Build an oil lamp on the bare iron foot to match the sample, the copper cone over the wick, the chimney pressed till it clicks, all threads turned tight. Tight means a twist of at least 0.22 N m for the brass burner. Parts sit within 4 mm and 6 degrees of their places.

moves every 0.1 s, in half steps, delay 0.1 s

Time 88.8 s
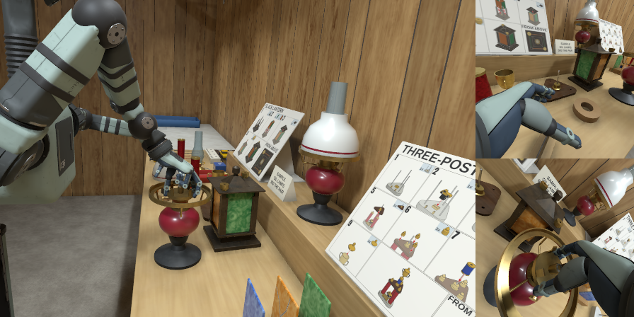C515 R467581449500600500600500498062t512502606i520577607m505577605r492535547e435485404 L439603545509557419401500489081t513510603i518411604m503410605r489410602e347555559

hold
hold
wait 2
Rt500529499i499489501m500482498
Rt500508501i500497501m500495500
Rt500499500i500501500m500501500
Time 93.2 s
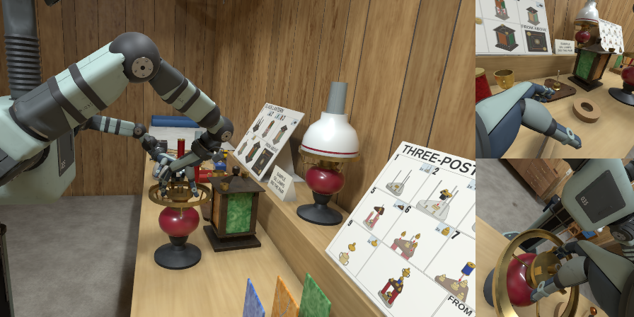C515 R467581449500600500400500495072t513496605i520581605m505581605r492534555e450499403 L439603545509557419401500489081t513510603i518411604m503410605r489410602e347555559

Rt500501500i500495500m500495500
R497500497500506500500t500501499i501500500m500495500
R497500497500538500500t500502499i500501500m500501500
R498498499500576500500t500503499m500501500
R500498498500602500500t500507501i500496500m500496500e529520382
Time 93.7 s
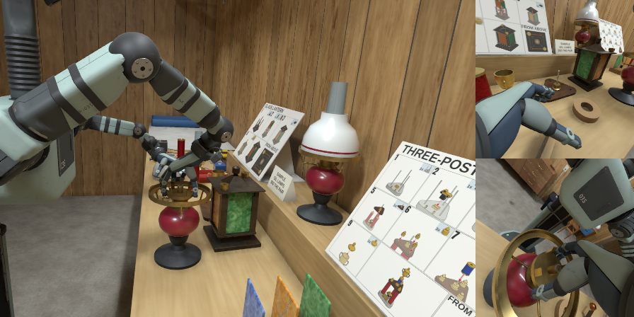C515 R467581449500600500401500513067t513498604i520578605m505578605r492534555e453500394 L439603545509557418401500489081t513510603i518411604m503410605r489410602e347555559

R497498497500614500500t501524500i499487500m500486498r500501498
R495498497500618500500t503541495i499479499m500479496r500500497
R496498499500618500500t504545492i498477498m500477495
R496498501500618500500t505546490i498476497m499476495r500500498
R496498499500618500500m499476495r500500498e479496445
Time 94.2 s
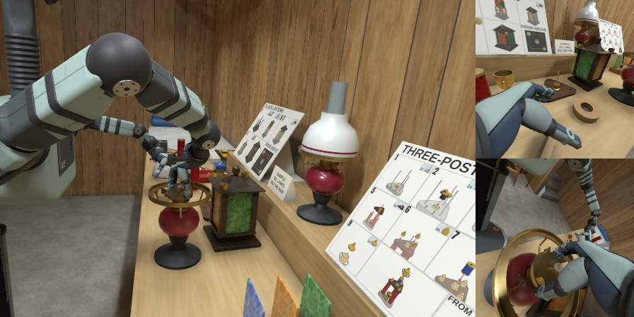C515 R467581449500600499461500592062t511501605i520576605m505576605r492534552e453503366 L439603545509557419401500489081t513510603i518411604m503410605r489410602e347555559

R496498499500618500500r500500498
R498498499500616498500r500500498
R498498499500610498500
R498498499500602498500r500501498e474444587
R498500499500600500500
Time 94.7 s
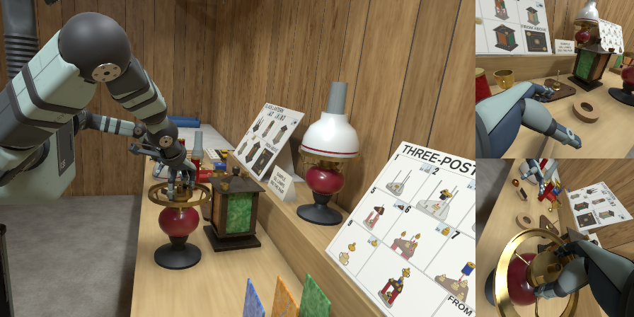C515 R467581449500600500558500581061t512502605i520576605m504576605r492534550e446493372 L439603545509557419401500489081t513510603i518411604m503410605r489410602e347555559

R500500498498600500500
R500500498498598499500r500501498
R500500498498596499500
R500498498498582499500e467498601
R500498498498548500500
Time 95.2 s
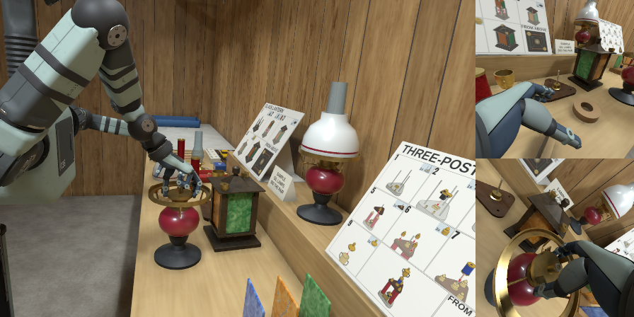C515 R467581449500600500600500508061t512502605i520576605m504576605r492536547e436485403 L439603545509557419401500489081t513510603i518411604m503410605r489410602e347555559

R499500496500518500500
hold
hold
hold
R500498498498500500500t504541493i498478498m500478496r500501500
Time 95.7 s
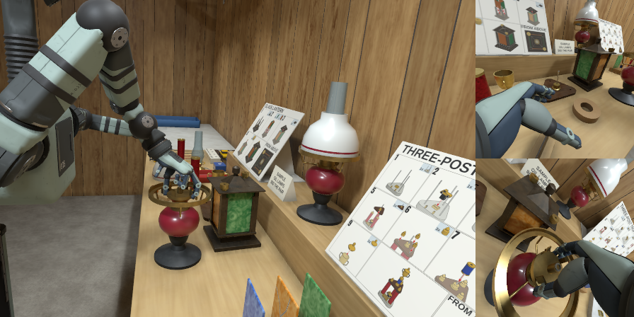C515 R467581449500600501600500494062t512501605i520576605m504576605r492536547e435486405 L439603545509557419401500489081t513510603i518411604m503410605r489410602e347555559

R500496498t501519500i499490500m500490499
Rt499500500i500501500m500500501r500499500
Rt500499500m500501500r500499500
Ri500501500
Rt500501500i500501500m500501499
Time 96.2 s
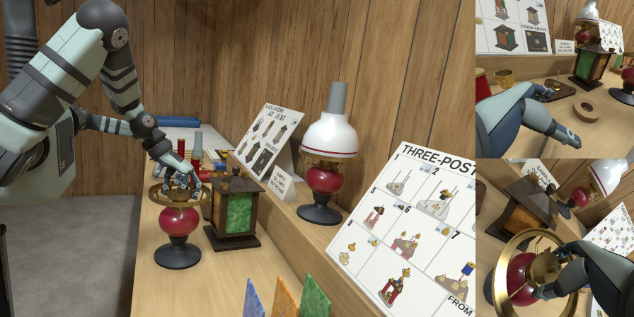C515 R467581449500600500600500494066t512498605i520577605m504577605r492535547e435485405 L439603545509557419401500489081t513510603i518411604m503410605r489410602e347555559

R498490499t500500501i500502500m500502500
R500482498500498500500t500496500i500506500m500507500r500500501
R499474496500488500500t500491498i500508500m500509500r500499504
R497470497500474500500m501507500r500499506
R497474497502450500500t500496499i500503500r500499506
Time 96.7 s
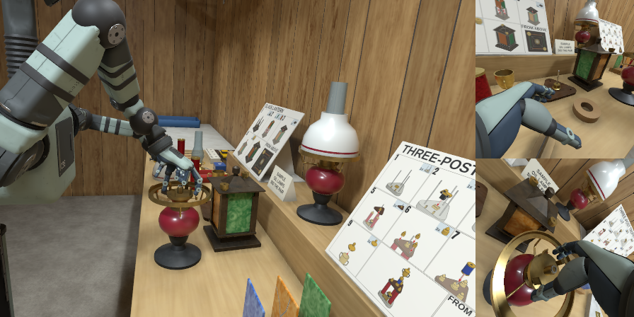C515 R467577449500600500600500500080t512493604i520585605m504585605r492535549e434483400 L439603545509557419401500489081t513510603i518411604m503410605r489410602e347555559

R497480497502426500500t500500501r500499504
R497490497500408500500r500500503
R495496497500398502500
R495498497500394502500r500500501
R498498499502394500500
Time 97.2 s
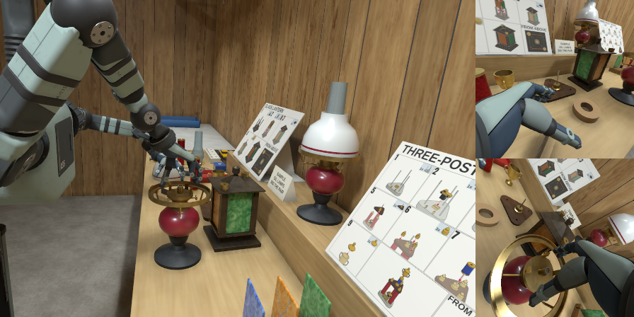C515 R467573449499600499574501568080t512491603i520587605m505587605r492534555e442490371 L439603545509557419401500489081t513510603i518411604m503410605r489410602e347555559

R498498499502396500500e536562429
R498498499502394500500
R499498496500394500500
R499500496500394498500
R500500498502394500500
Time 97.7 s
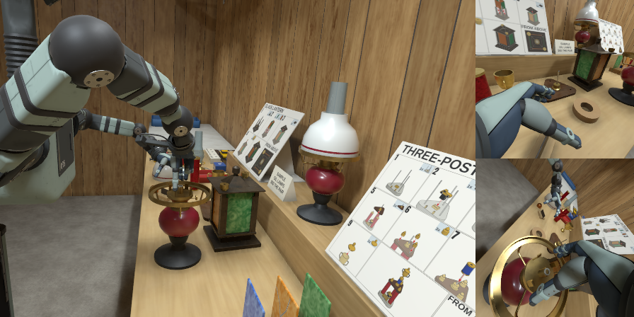C515 R467573449500600499488501599080t512492604i520587605m505587605r492534555e450500363 L439603545509557419401500489081t513510603i518411604m503410605r489410602e347555559

R499500496502394500500
R499500496500394500500
R499500496500394500500
R499500496500394500500
R499500496500396500500
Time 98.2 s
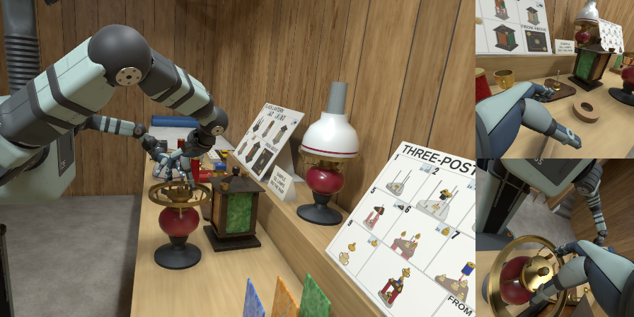C515 R467573448500600500412500547080t512492604i520587605m505587605r492534555e452498387 L439603545509557419401500489081t513510603i518411604m503410605r489410602e347555559

R499502496500402500500
R499508496500412500500
R499518496500430500500
R500528498500450500500
R499530496500472500500
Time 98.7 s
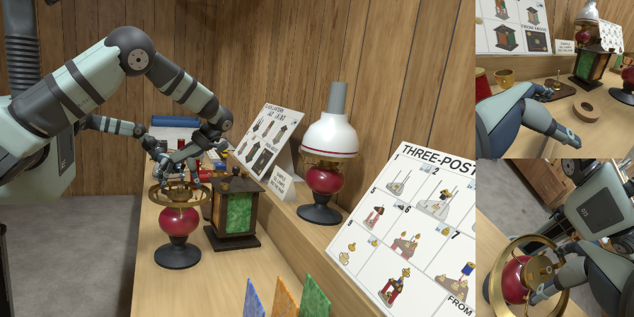C515 R467576449500600500404500472080t512492604i520587605m505587605r492534555e445497411 L439603545509557419401500489081t513510603i518411604m503410605r489410602e347555559

R497526497
R497514497
hold
hold
R498500499t500501501i500498500m500498500
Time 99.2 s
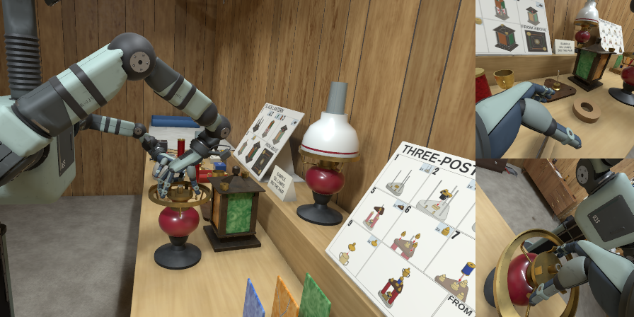C515 R467580449500600500407500465080t512492604i520587605m505587605r492534555e445498413 L439603545509557419401500489081t513510603i518411604m503410605r489410602e347555559

Rt500504501i500495500m500495500
Rt500504501i500495500
R499500496i500495500m500495500
Ri500495500m500495500
Ri500495500m500495500
Rt500501500i500495500m500495500
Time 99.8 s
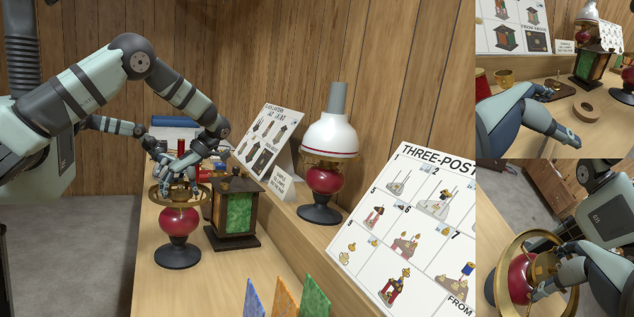C515 R467581449500600500406500465070t512496605i520578605m505580605r492534555e445498413 L439603545509557419401500489081t513510603i518411604m503410605r489410602e347555559

R498500499500506500500t500502499i500501500m500499500
R500500498500538500500t500502499i500501500
R500500498500576500500t500503500m500501500
R499500496500602500500t500505500
R497498497500614500500t500505500
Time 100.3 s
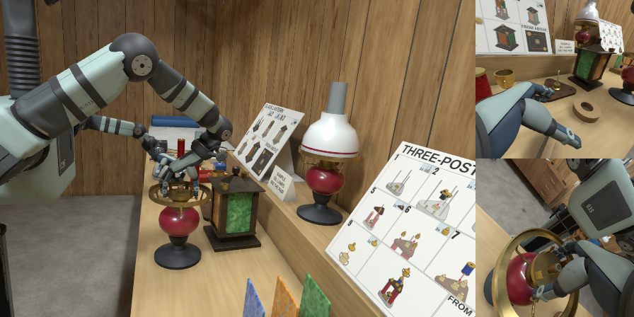C515 R467581449500600500400500500067t513499605i520579605m505579605r492534555e452499399 L439603545509557419401500489081t513510603i518411604m503410605r489410602e347555559

R495496497500618500500t500507501i499495501m500496500
R496496499500618500500t501523500i499486501m500487499r500500498
R496496499500618500500t503540494i498478499m500479497
R496496499500616500500t504545490i498476498m499477496r500500497
R496496499500608500500i498476498e480500435
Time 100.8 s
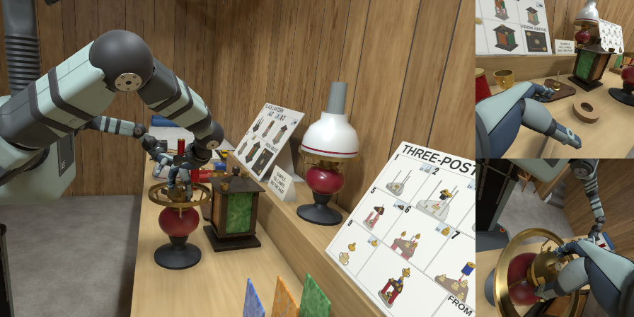C515 R467581448499600499452500587062t512502605i520577606m505577605r492534554e452501369 L439603545509557419401500489081t513510603i518411604m503410605r489410602e347555559

R498496500501594498500m500477496r500500498
R500496500501556498500r500500498
R500496498502522500500r500500498
hold
Rr500500498
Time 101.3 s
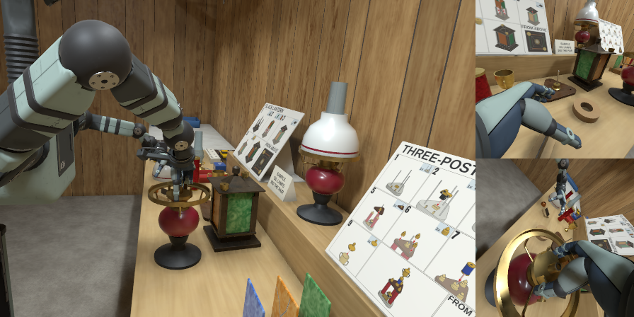C515 R467581449499600500505500600061t513503605i521577606m505577605r492534550e450500363 L439603545509557419401500489081t513510603i518411604m503410605r489410602e347555559

hold
hold
Rr500501499
R496494499
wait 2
Rr500501499
